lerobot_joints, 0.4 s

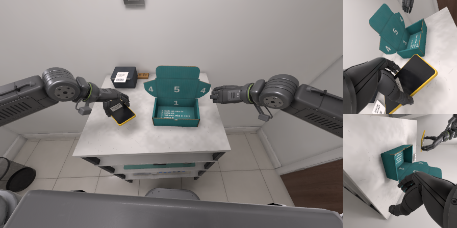R joints 69 70 -72 128 68 -46 -47, 494 -188 976, 70 -11 -70, -1 98 -17, 50, tips 13 8 104, 18 70 105, 3 71 105, -10 71 102, -23 72 92. L joints 76 80 -79 129 82 -53 5, 426 237 956, 0 2 -100, -72 70 2, 69, tips 12 2 105, 18 -80 105, 3 -80 106, -11 -75 102, -24 -76 91. Torso joints 695. Base. Camera 126 5 1355, 59 3 -81, 6 -100 0
{"right_j1.pos": 68.9, "right_j2.pos": 70.2, "right_j3.pos": -72.4, "right_j4.pos": 128.3, "right_j5.pos": 67.6, "right_j6.pos": -46.0, "right_j7.pos": -46.9, "right_grip.pos": 62, "right_thumb_x.pos": 12.5, "right_thumb_y.pos": 8.1, "right_thumb_z.pos": 104.2, "right_index_x.pos": 17.8, "right_index_y.pos": 70.4, "right_index_z.pos": 105.5, "right_middle_x.pos": 2.9, "right_middle_y.pos": 70.7, "right_middle_z.pos": 105.2, "right_ring_x.pos": -10.2, "right_ring_y.pos": 71.2, "right_ring_z.pos": 102.2, "right_little_x.pos": -23.2, "right_little_y.pos": 72.5, "right_little_z.pos": 91.6, "left_j1.pos": 75.7, "left_j2.pos": 80.3, "left_j3.pos": -78.7, "left_j4.pos": 129.1, "left_j5.pos": 82.1, "left_j6.pos": -53.4, "left_j7.pos": 5.4, "left_grip.pos": 85, "left_thumb_x.pos": 12.3, "left_thumb_y.pos": 1.7, "left_thumb_z.pos": 104.6, "left_index_x.pos": 17.8, "left_index_y.pos": -79.5, "left_index_z.pos": 105.4, "left_middle_x.pos": 3.3, "left_middle_y.pos": -80.1, "left_middle_z.pos": 105.7, "left_ring_x.pos": -10.8, "left_ring_y.pos": -75.0, "left_ring_z.pos": 102.4, "left_little_x.pos": -23.6, "left_little_y.pos": -75.8, "left_little_z.pos": 91.2, "t1.pos": 694.8, "forward.pos": 0.0, "left.pos": 0.0, "turn_left.pos": 0.0}

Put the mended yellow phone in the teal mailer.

{"right_j1.pos": 69.0, "right_j2.pos": 70.4, "right_j3.pos": -72.3, "right_j4.pos": 128.5, "right_j5.pos": 67.7, "right_j6.pos": -46.0, "right_j7.pos": -46.9, "right_grip.pos": 62, "right_thumb_x.pos": 12.6, "right_thumb_y.pos": 7.9, "right_thumb_z.pos": 104.2, "right_index_x.pos": 17.9, "right_index_y.pos": 69.8, "right_index_z.pos": 105.3, "right_middle_x.pos": 3.0, "right_middle_y.pos": 70.9, "right_middle_z.pos": 105.2, "right_ring_x.pos": -10.1, "right_ring_y.pos": 71.4, "right_ring_z.pos": 102.2, "right_little_x.pos": -23.2, "right_little_y.pos": 72.7, "right_little_z.pos": 91.5, "left_j1.pos": 77.9, "left_j2.pos": 54.3, "left_j3.pos": -80.3, "left_j4.pos": 132.4, "left_j5.pos": 56.3, "left_j6.pos": -73.0, "left_j7.pos": 55.2, "left_grip.pos": 67, "left_thumb_x.pos": 13.1, "left_thumb_y.pos": -18.2, "left_thumb_z.pos": 105.4, "left_index_x.pos": 17.5, "left_index_y.pos": -67.4, "left_index_z.pos": 106.3, "left_middle_x.pos": 3.6, "left_middle_y.pos": -74.6, "left_middle_z.pos": 105.4, "left_ring_x.pos": -10.3, "left_ring_y.pos": -74.2, "left_ring_z.pos": 102.2, "left_little_x.pos": -23.6, "left_little_y.pos": -75.8, "left_little_z.pos": 91.2, "t1.pos": 694.5, "forward.pos": 0.0, "left.pos": 0.0, "turn_left.pos": 0.0}
